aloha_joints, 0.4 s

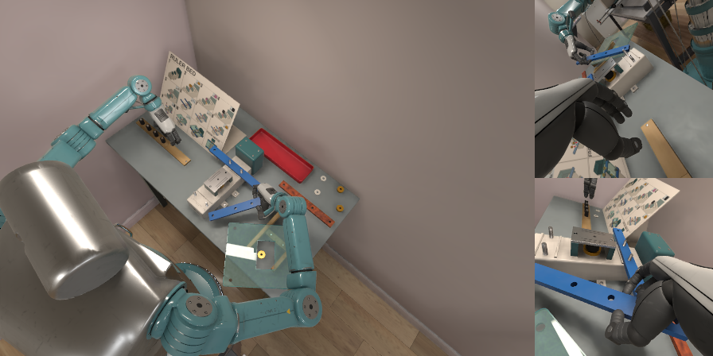R joints 45 45 -48 96 81 -60 -7, 471 -165 104, -24 24 -94, 72 69 -1, 16, tips 18 25 108, 19 66 109, 6 45 62. L joints 58 32 -35 63 85 -98 -84, 519 254 135, 0 0 -100, 20 98 0, 34, tips 15 -22 124, 24 -72 125, 6 -72 125. Torso joints 344. Base. Camera 111 -334 1120, 41 16 -90, 49 -87 7
[1.014, 0.562, -0.619, 1.098, 1.480, -1.715, -1.466, 0.36, 0.015, -0.022, 0.124, 0.024, -0.072, 0.125, 0.006, -0.072, 0.125, 0.780, 0.792, -0.835, 1.672, 1.413, -1.044, -0.115, 0.16, 0.018, 0.025, 0.108, 0.019, 0.066, 0.109, 0.006, 0.045, 0.062, 0.344, 0.000, 0.000, 0.000]

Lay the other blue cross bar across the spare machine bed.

[1.014, 0.562, -0.619, 1.099, 1.480, -1.715, -1.466, 0.36, 0.015, -0.022, 0.124, 0.024, -0.072, 0.125, 0.006, -0.072, 0.125, 0.820, 0.806, -0.827, 1.789, 1.387, -1.096, 0.019, 0.01, 0.020, 0.047, 0.096, 0.022, 0.044, 0.095, 0.006, 0.045, 0.063, 0.344, 0.000, 0.000, 0.000]
